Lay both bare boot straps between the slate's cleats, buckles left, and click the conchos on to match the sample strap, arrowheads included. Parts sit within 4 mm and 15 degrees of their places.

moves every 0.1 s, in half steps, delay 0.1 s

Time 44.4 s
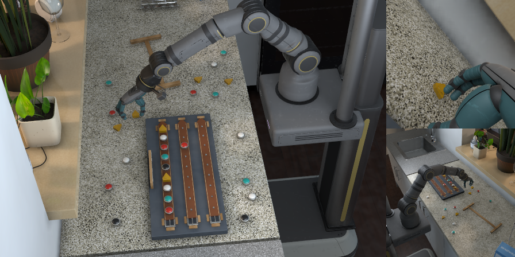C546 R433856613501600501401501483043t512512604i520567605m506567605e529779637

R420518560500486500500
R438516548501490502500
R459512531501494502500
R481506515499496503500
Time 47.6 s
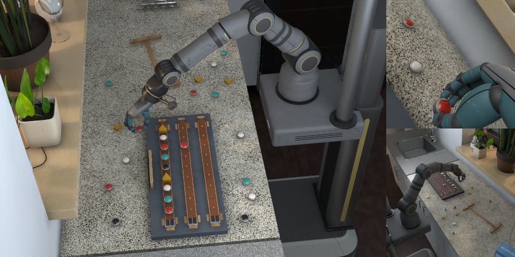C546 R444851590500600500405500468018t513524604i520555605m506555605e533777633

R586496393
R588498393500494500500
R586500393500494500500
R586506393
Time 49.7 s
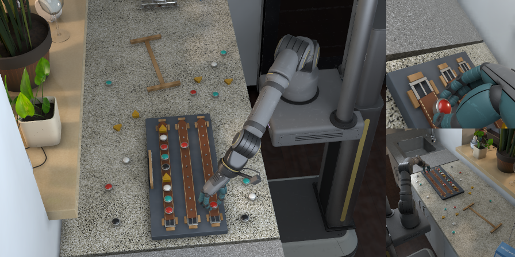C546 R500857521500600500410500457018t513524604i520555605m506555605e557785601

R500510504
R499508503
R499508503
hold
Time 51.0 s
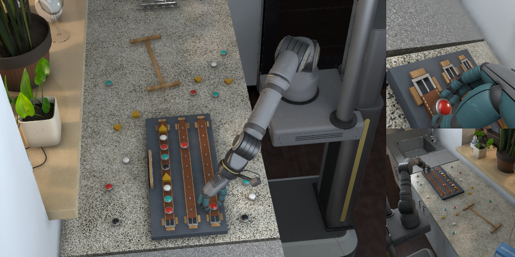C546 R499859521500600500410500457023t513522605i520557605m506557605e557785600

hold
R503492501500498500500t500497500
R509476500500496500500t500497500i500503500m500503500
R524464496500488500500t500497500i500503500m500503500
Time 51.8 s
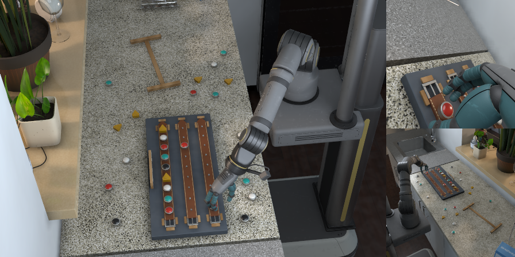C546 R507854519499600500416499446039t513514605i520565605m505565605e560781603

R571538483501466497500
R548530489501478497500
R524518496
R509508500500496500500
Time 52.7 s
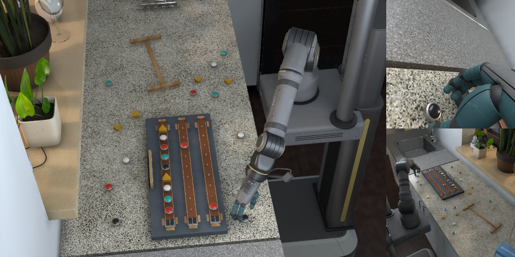C546 R522860516499600501430500428043t512512605i520567605m505567605e562780604

R498520501t500502500i500497500m500497500
R498528501t500505500i500498500m500498500
R498528501t500503500i500498500
R498522501t500507500i500494500m500494500
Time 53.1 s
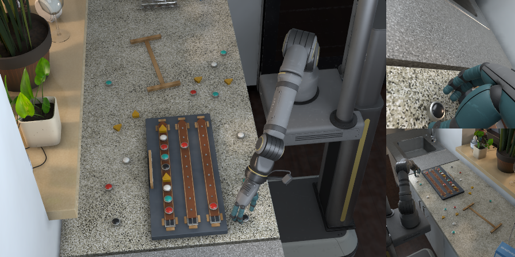C546 R522863516500600500430500428039t513513605i520565605m505566605e562781603

R498514501t500511500i500488500m500488500
Rt500512500i500488500m500488500
Rt500502500i499498500m500499500
Rt501508498i499497499m500498499
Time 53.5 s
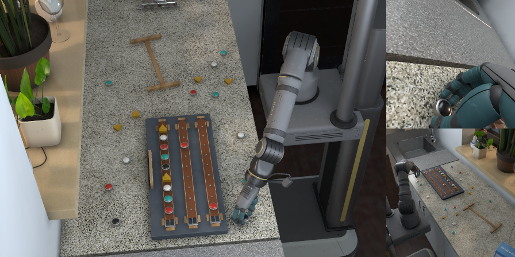C546 R522866515500600500430500428022t512521605i520555606m505556605e562782602

R496504502t501513496i499496498m500496498
Rt502515496i499494498m500494498
R497500503i499494498m500494498
R493492510500502500500
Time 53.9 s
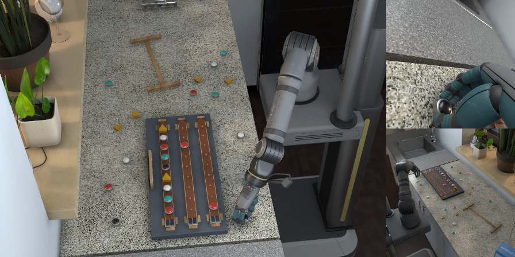C546 R522866515500600500430500428019t513524604i520555605m505556605e562782602

R488478516
R478464538500504500500t500513497
R466454561499506498500
R453460585499510498500
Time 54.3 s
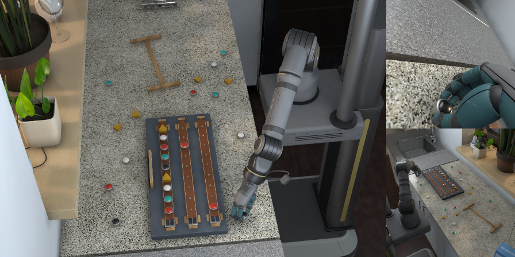C546 R520863518500600500429500429018t513524604i520555605m505555605e562780604

R443466598500512500500
R437478605500512500500
R437484609500512500500
R435492610502512499500
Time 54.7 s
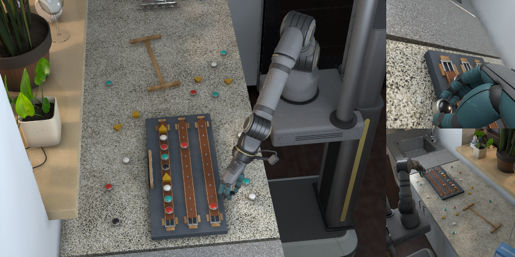C546 R512857533500600499425499434018t512524605i520555605m505555605e561772614

R437496609502512499500
R441498603502510499500
R448500594500510500500
R459504571
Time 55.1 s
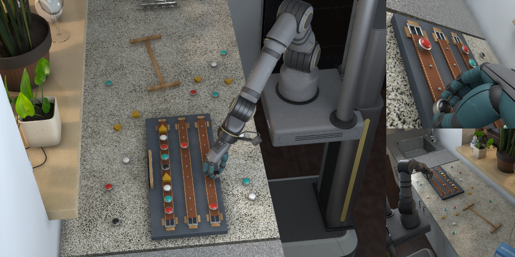C546 R501856552500600499421500439018t512524605i520555605m505555605e559767624

R473508547500506500500
R486506524
R494502511
hold
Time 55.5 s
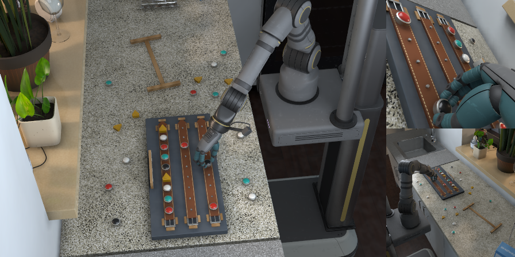C546 R495857561500600499419500442018t512524605i520555605m505555605e558766627

hold
hold
R501502502502500499500
R501504502
R501508502503500501500
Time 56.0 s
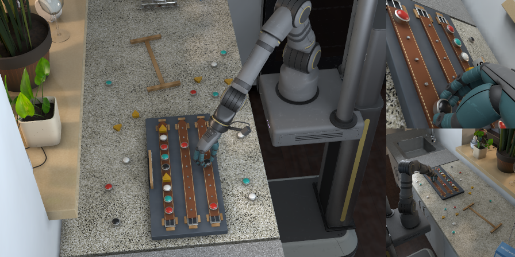C546 R495857562500600499419500442018t512524605i520555605m505555605e558766627

R499508503
R499508503
R499508503
hold
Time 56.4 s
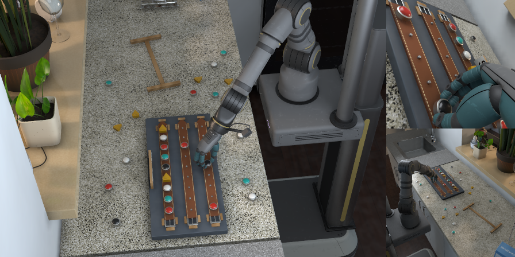C546 R496859562500600501419500442018t512524605i520554605m505555605e559766626

hold
hold
R499500503t500506498i500497499m500497499
Rt501500500i500499500m500499500
Rt500499500i500501500m500501500
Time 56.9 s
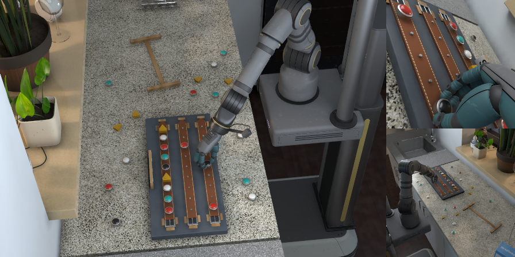C546 R496859562500600501419500442019t512524605i520555605m505555605e558766626

Rt500499500i500502500m500502500
Rt500498500i500503500m500503500
Rt500498500i500503500m500503500
R498498501t500494500i500506500m500505500
Ri500504500
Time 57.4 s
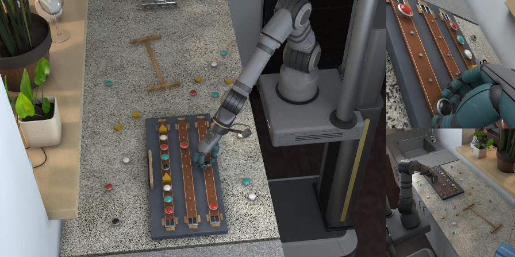C546 R496859562500600501419500442025t512521605i520558605m505559605e558766626

hold
R497492503t500497500i500503500m500502500
R492478506m500502500
R478466514499504498500t500497500i500503500m500503500
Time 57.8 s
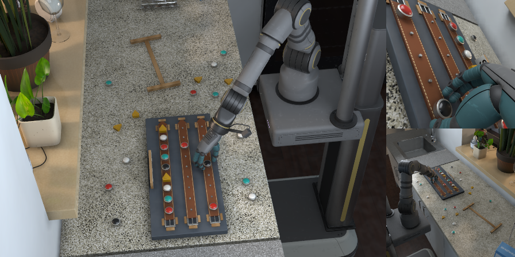C546 R495859562500600501419500442034t512516605i520562605m505563605e558766626

R454460529499512498500
R428464545500520500500t500497500i500503500m500503500
R408476559500526500500
R396486566500528500500
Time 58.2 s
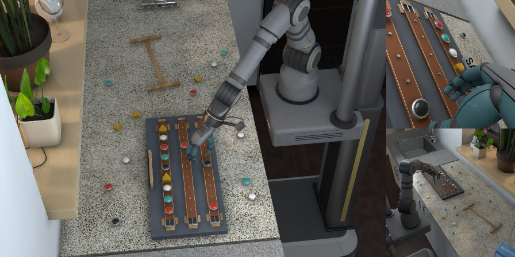C546 R489853566500600500415501447040t512513605i520565605m505566605e557766629

R392490568500528500500
R391490569500528500500
R391490569501530502500
R391494569501530502500
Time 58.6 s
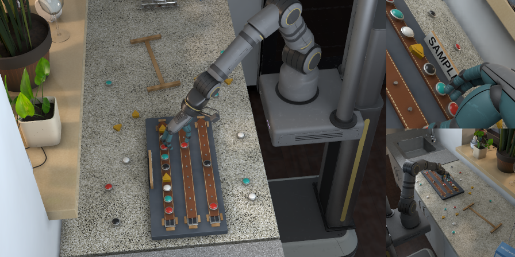C546 R471851577501600501408501461043t512512605i520567605m505567605e551768629

R391498569501530502500
R391506571500528500500
R393516570498528501500
R395526569499528503500
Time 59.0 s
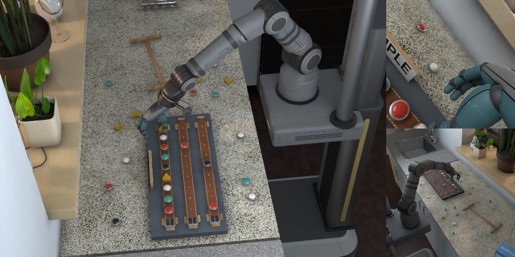C546 R452851589501600501402501479043t512512605i520567605m505567605e542773628

R396532566499530503500
R397532564501528502500
R403530561501526502500
R418526552501522502500
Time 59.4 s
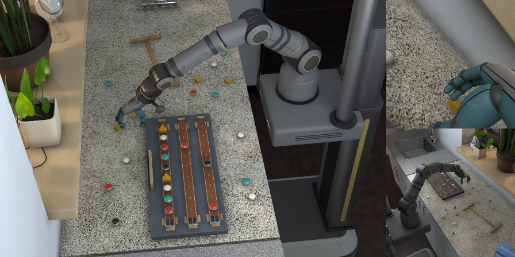C546 R434856600501600501400501496043t512512605i520567605m505567605e530782627

R439522540499516503500
R463516525499510503500
R482508513
hold
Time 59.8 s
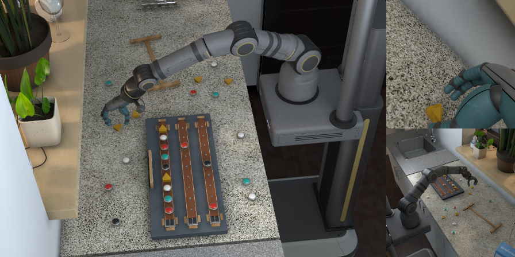C546 R422860607501600500400501507043t512512605i520567605m505567605e522792627

hold
hold
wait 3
R503498501
hold
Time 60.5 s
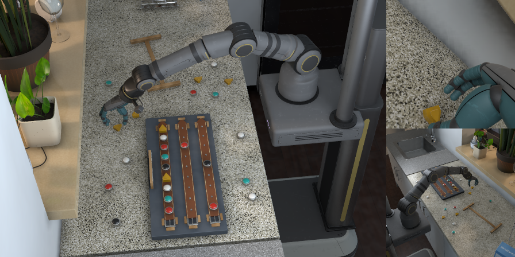C546 R421860608500600500400500507043t512512605i520567605m505567605e521793627

hold
hold
R501510502
R501520502499502498500t501501500i500499500m500499500
R502528504
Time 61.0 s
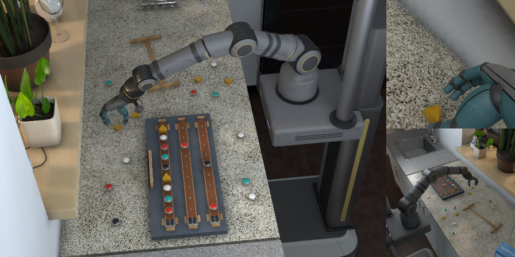C546 R421860608500600500400500507043t512512605i520567605m505567605e521793627

R501526502t500504500i500498500m500497500
R501522502t500509500i500493500m500492500
R500514500t500512500i500488500m500488500
Rt500512500i500489500m500488500
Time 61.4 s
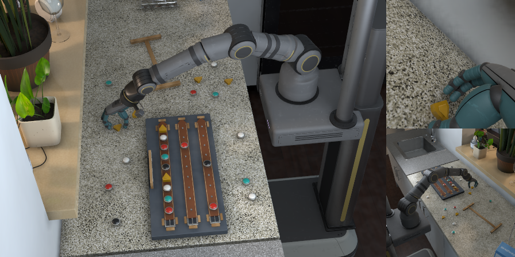C546 R422865608501600500400501508036t513516605i520564605m505564605e520795626

Rt500501499i500497500m500499499
R499502503t501507498i500498500m500497499
Rt501512497i499497499m500495498
Rt501514496i499495498m500493498
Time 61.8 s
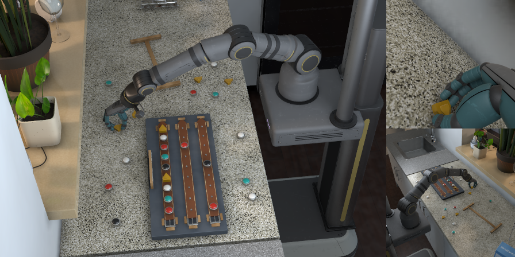C546 R422866608501600500400501508020t513523604i520555605m505556605e520795626

R501500502
R506488495500498500500i499496499m499493498
R516476486500494500500m499492497
R538460463498484501500
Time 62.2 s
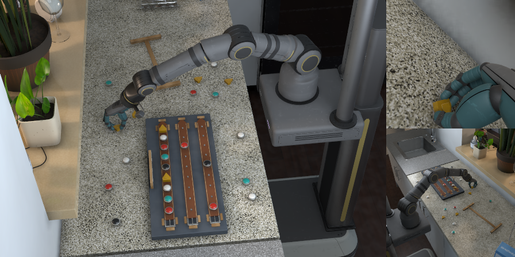C546 R422866608501600500400501508015t513527604i520554604m505555605e520795626

R560452443500476500500
R576442426500470500500
R586440418500468500500
R589444414500466500500
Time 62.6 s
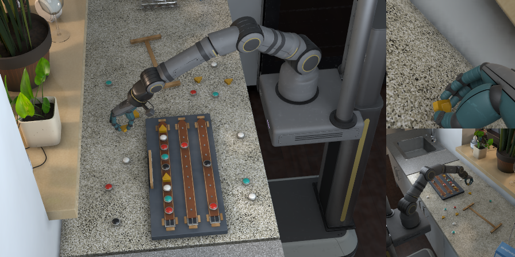C546 R430858599500600500400500496015t513527604i519554605m505555605e527786626

R591456411500464500500
R594474407499464498500
R597490404499462498500t499510497i500496499
R597498404499462498500
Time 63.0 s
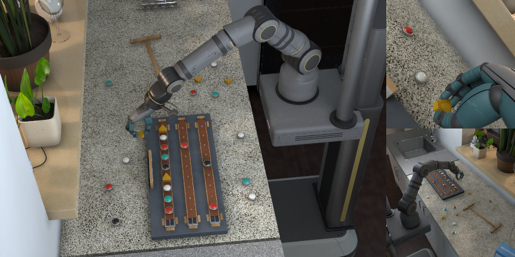C546 R446850584500600500403500475015t513527604i519554605m505555605e537777626

R597500404499462498500
R598506406499462498500
R596514406500462500500
R591520411500464500500
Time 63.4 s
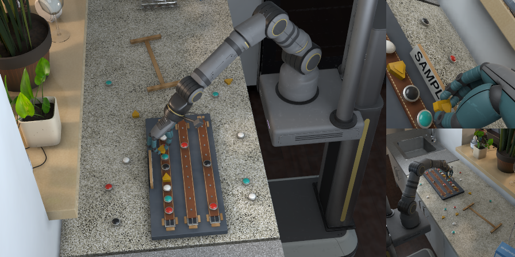C546 R463850567500600500411500454015t513527604i520553605m505555605e543773625

R583524417500468500500
R564526438499476498500
R543526459499484498500
R520518482499492498500
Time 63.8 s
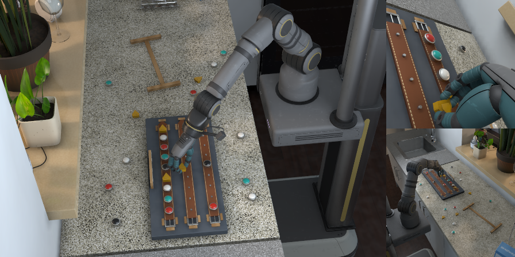C546 R478854552500600500422500437015t513527604i520553605m505555605e546773622

hold
hold
hold
hold
hold
